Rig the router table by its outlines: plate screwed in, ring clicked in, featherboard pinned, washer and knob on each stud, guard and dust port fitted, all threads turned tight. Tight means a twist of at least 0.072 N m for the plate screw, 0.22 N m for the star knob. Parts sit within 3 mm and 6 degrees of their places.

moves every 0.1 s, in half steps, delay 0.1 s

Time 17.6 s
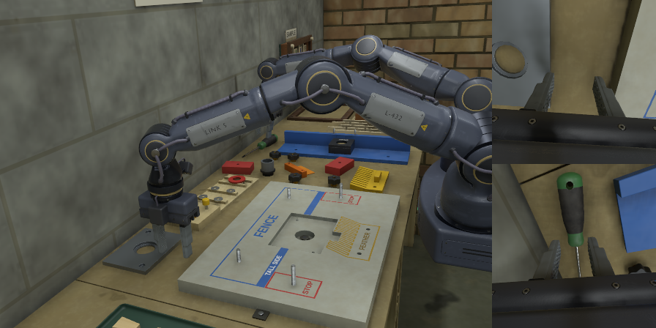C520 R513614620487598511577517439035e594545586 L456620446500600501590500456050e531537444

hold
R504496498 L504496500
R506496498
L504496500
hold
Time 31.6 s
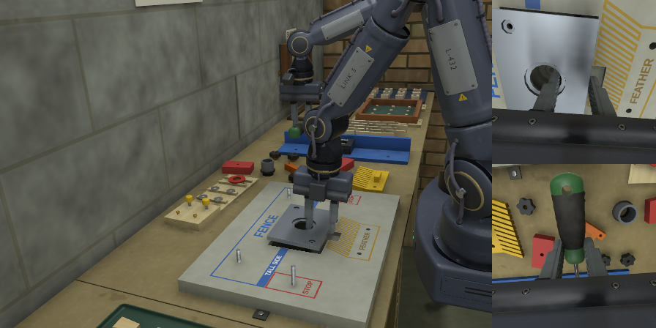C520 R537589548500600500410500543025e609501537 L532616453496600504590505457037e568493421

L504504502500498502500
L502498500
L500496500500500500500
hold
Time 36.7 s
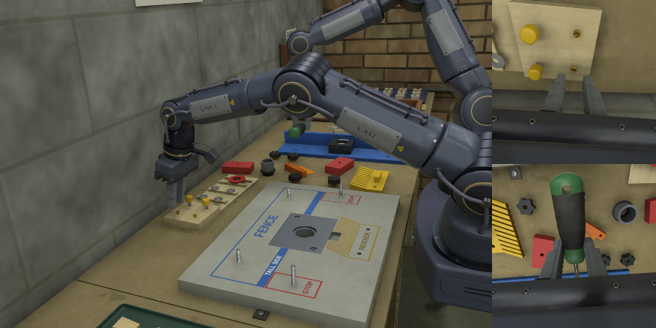C520 R537589548500600500410500543025e609501536 L451614492482598511450500413022e524537441

hold
L504508498
L504518500
L502524500
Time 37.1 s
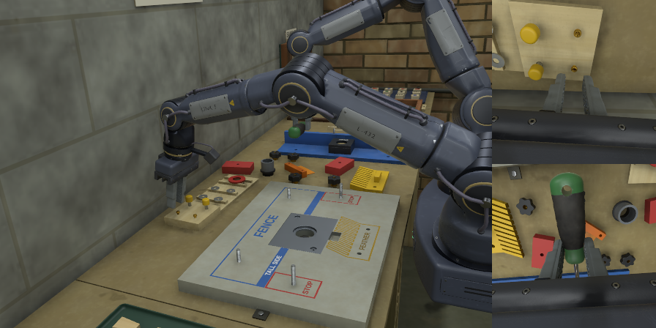C520 R537589548500600500410500543025e609501536 L451614492482598511450500413022e524537442

L502522500
L502512498
hold
hold
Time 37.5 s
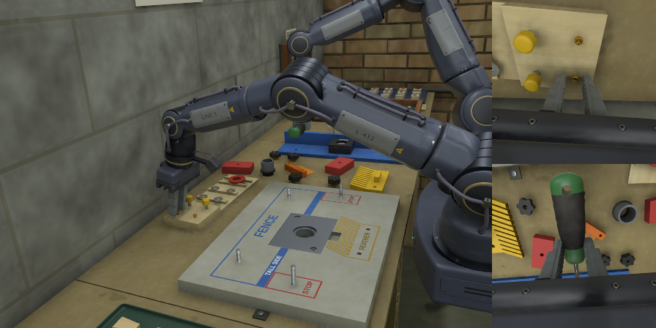C520 R537589548500600500410500543025e609501536 L451619493482598510450500413022e523539442

L502498500500500500478
hold
hold
L502498498
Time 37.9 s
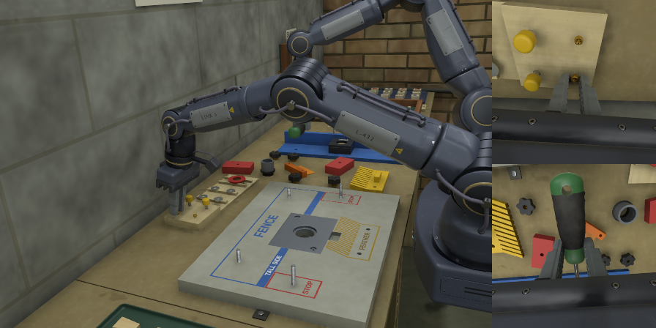C520 R537589548500600500410500543025e609501536 L451619493482598510450500413009e523539442

hold
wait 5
L504498498
hold
hold
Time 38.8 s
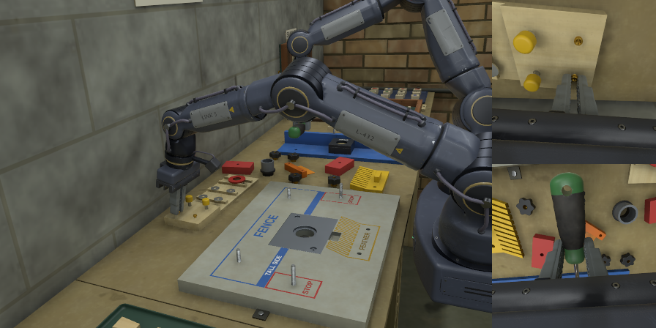C520 R537589548500600500410500543025e609501536 L452619492482598510450500413008e523539442

L502482498
L506466498
L528458495
L554464487
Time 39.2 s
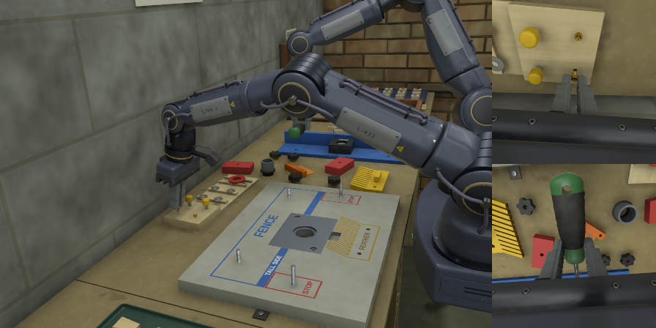C520 R537589548500600500410500543025e609501536 L452615492482598511450500413008e524537442

L584472480
L608484474
L619490470
L621494470
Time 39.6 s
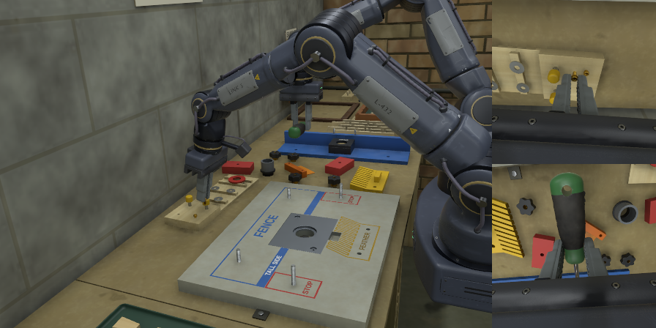C520 R537589548500600500410500543025e609501536 L472610488481598511450500413008e533519435

L621496472
L623498472
L623500472
L621504470
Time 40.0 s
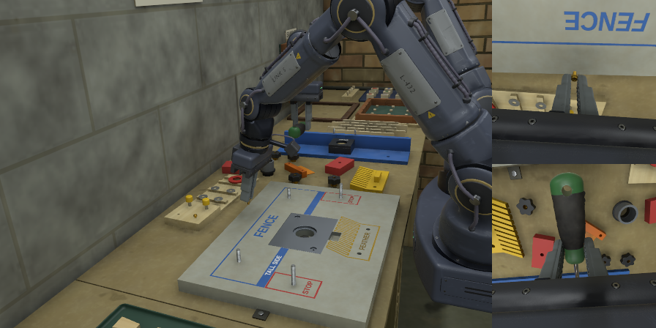C520 R537589548500600500410500543025e609501537 L498609481482598511450500413008e547505428

L611508472
L598514476e536478485
L566520485
L530524493
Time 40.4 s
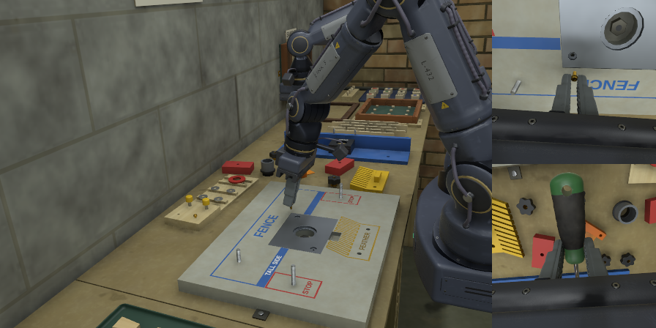C520 R537589548500600500410500543025e609501537 L520611476482598511450500413008e558497424

L510516496
hold
hold
hold
L500506500500502500500
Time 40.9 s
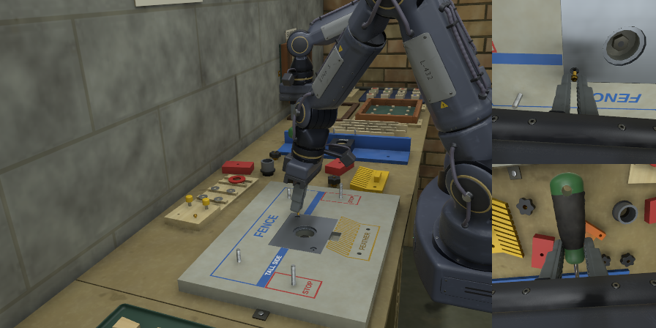C520 R537589548500600500410500543025e609501537 L522614475482598510450500413008e559497425

L498514502
L498510500
hold
hold
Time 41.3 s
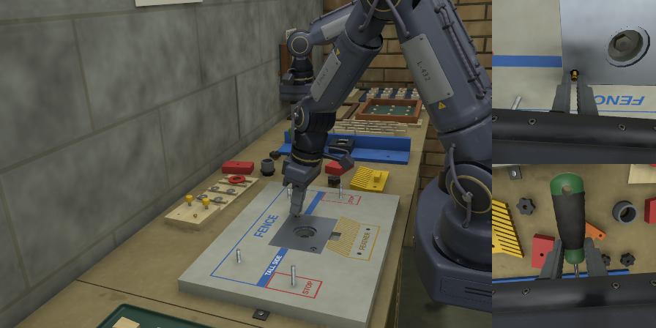C520 R537589548500600500410500543025e609501537 L522616476483598510450500414008e557498427

hold
L502504500
L500508500
L500508500
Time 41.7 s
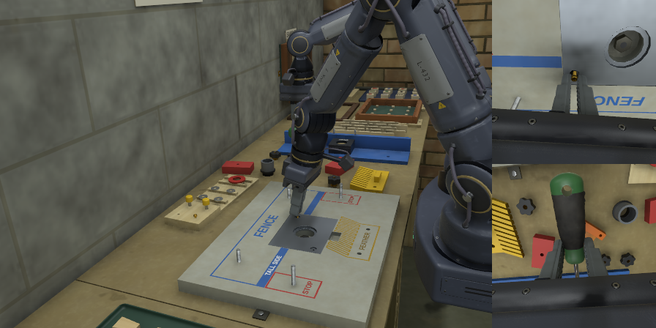C520 R537589548500600500410500543025e609501537 L522617476482598510450500414008e557498427

L502506498
L502504498
hold
hold
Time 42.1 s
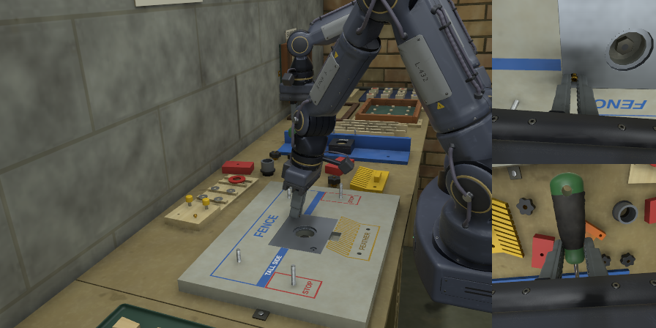C520 R537589548500600500410500543025e609501537 L522618476483598510450500414008e557499428

hold
L502498500500500502510
hold
hold
hold
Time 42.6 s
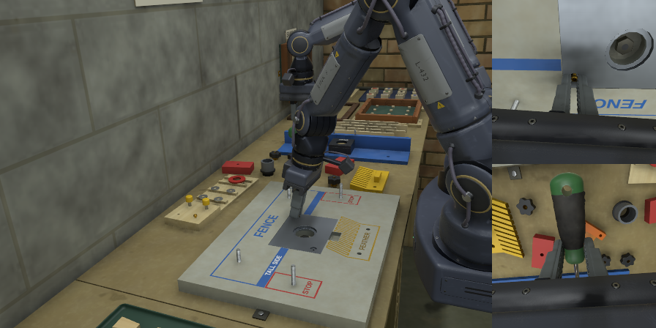C520 R537589548500600500410500543025e609501537 L522618476482598510450500414008e557499429

hold
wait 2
L500498498
L500496498
L502494498
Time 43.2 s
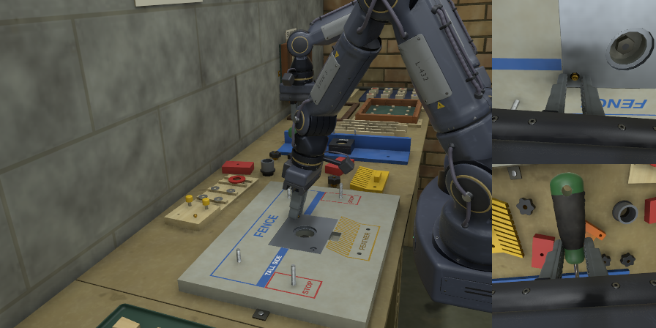C520 R537589548500600500410500543025e609501537 L522618476482598510450500414018e557499429

L502488498
L500478498
L482468502500500500504
L454466507
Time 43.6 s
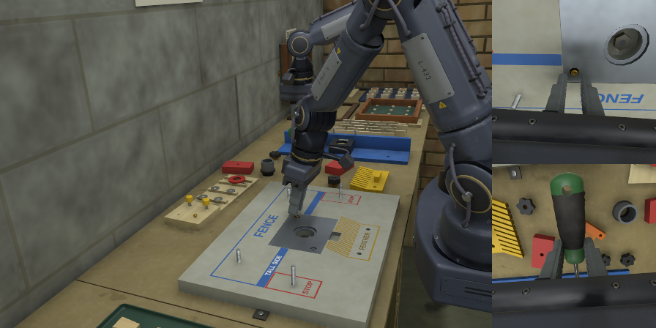C520 R537589548500600500410500543025e609501537 L521615476482598510450500414018e558498426

L424472511
L400482514
L386488518
L382492520
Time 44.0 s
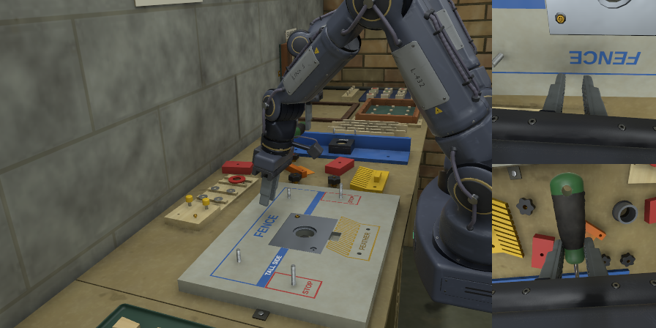C520 R537589548500600500410500543025e609501537 L503610479482598510450500414022e552501425

L382494518
L382496518
L388502516
L398508516502498502500
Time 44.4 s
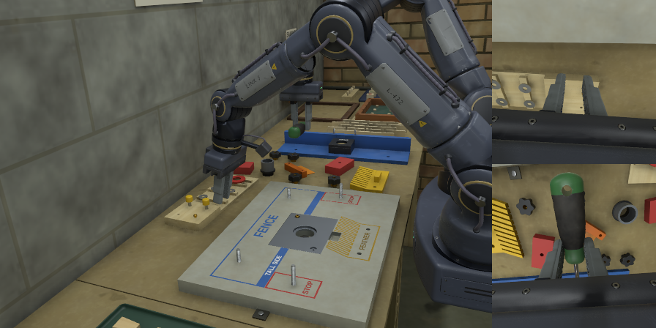C520 R537589548500600500410500543025e609501536 L477609484483598510450500414022e539512430

L422514513
L456522507
L484520502
hold
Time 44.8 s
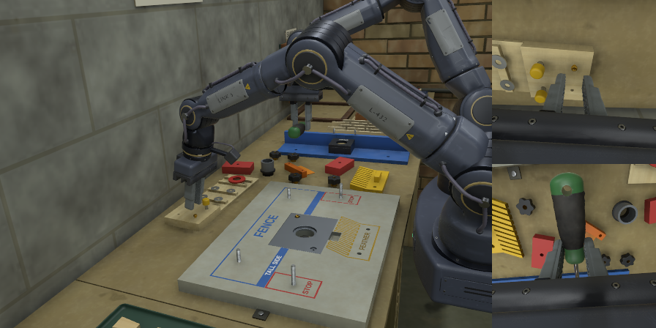C520 R537589548500600500410500543025e609501536 L462613486482598510450500413022e530524435

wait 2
L502498500
hold
L502498500
L502498500
hold
L502498500
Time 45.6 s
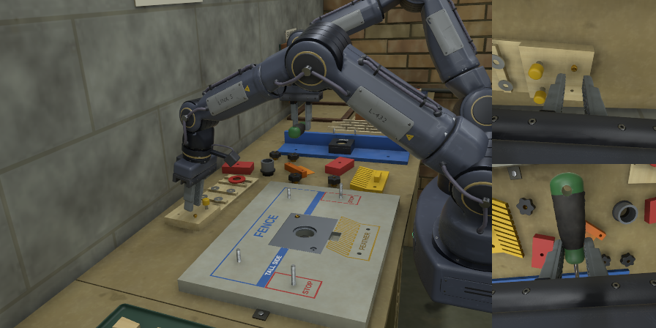C520 R537589548500600500410500543025e609501536 L462614486482598511450500413022e529524435

hold
L502500500
L502510498
L502518498
L502522498498500498500
L502522498
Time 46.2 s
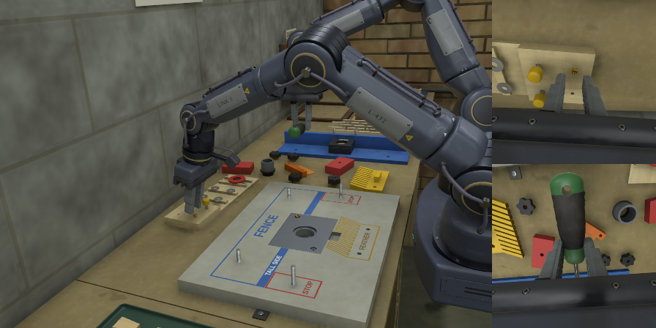C520 R537589548500600500410500543025e609501536 L462616486482598511450500413022e529525435

L502514498500500500500
L502502498
hold
L502498500500500500478
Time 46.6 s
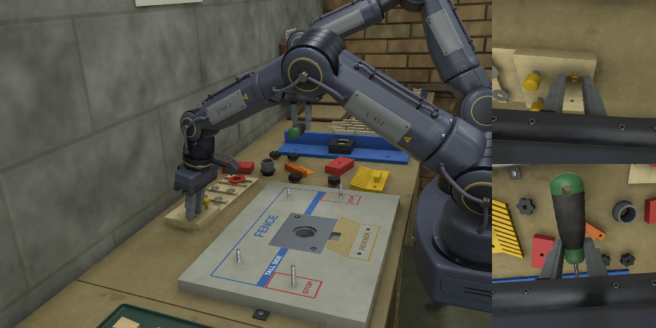C520 R537589548500600500410500543025e609501536 L462619486482598510450500413022e528527436

hold
hold
L502498498
hold
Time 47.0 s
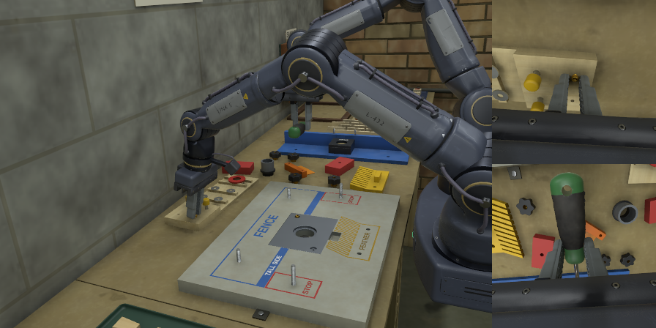C520 R537589548500600500410500543025e609501536 L462619487482598510450500413009e528527436

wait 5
L502498498
hold
hold
L502484498
L504470496
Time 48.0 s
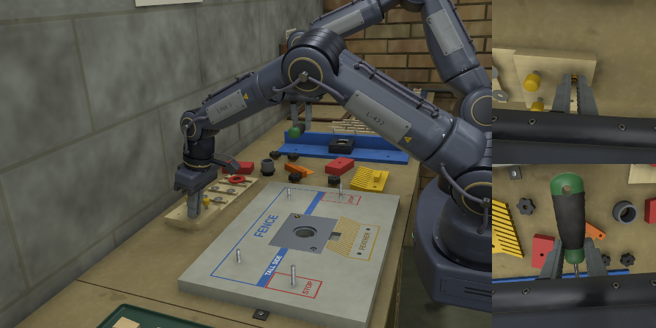C520 R537589548500600500410500543025e609501536 L462619486482598510450500413008e528527436

L518462488
L536464475
L561472457
L581484443500502500500
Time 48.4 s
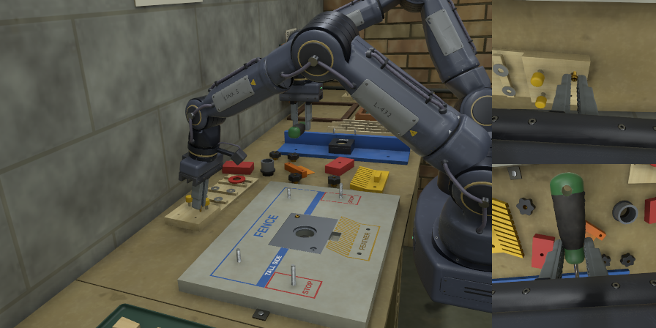C520 R537589548500600500410500543025e609501536 L468611482482598510450500413008e532520433

L591488436
L593492434
L595496434
L593498436
